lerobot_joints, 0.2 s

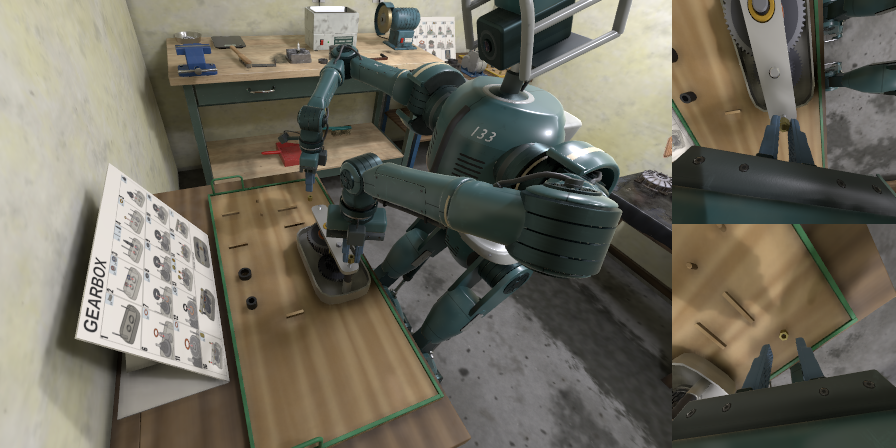R joints 97 69 -109 125 -95 78 -97, 361 -282 76, 1 0 -100, -46 -89 0, 34. L joints 117 29 -116 113 -72 71 143, 390 90 153, -1 0 -100, -92 39 1, 13. Torso joints 362. Base. Camera 622 505 676, -31 -67 -68, -93 36 7
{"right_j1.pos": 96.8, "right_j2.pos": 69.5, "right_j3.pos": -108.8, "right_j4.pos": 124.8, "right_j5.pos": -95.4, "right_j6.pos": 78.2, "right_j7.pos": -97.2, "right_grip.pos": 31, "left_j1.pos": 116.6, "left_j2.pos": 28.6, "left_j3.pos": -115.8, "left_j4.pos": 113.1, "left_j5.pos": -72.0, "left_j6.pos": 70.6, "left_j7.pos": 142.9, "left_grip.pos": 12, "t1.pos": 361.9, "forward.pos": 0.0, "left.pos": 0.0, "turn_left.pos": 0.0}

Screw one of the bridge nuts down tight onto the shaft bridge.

{"right_j1.pos": 96.8, "right_j2.pos": 69.5, "right_j3.pos": -108.8, "right_j4.pos": 124.8, "right_j5.pos": -95.5, "right_j6.pos": 78.2, "right_j7.pos": -97.2, "right_grip.pos": 31, "left_j1.pos": 116.1, "left_j2.pos": 28.5, "left_j3.pos": -116.1, "left_j4.pos": 113.2, "left_j5.pos": -72.6, "left_j6.pos": 70.1, "left_j7.pos": 143.1, "left_grip.pos": 0, "t1.pos": 361.9, "forward.pos": -0.1, "left.pos": 0.1, "turn_left.pos": 0.0}
